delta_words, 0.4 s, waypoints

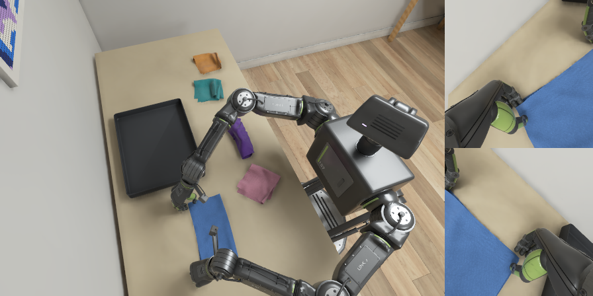R -127 1036 371, 25 97 6, -86 25 -44, 25, tips 15 27 124, 21 67 125, 4 67 125, -12 67 122, -28 68 109. L -49 1036 136, 22 97 11, 95 -24 20, 25, tips 15 -27 124, 21 -66 125, 4 -67 125, -13 -68 122, -28 -69 109. Base. Camera 1835, 0 85 52, 100 0 0

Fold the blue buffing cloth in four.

R left 5 up 9 near 4 tipnear 3 tipleft 5 open 15t500492500i500508500m500508500r500509500l500510500 L left 7 up 8 near 2 tipnear 1 tipleft 6 open 17t500507500i500487500m500492501r500494500l500493500 B500500500
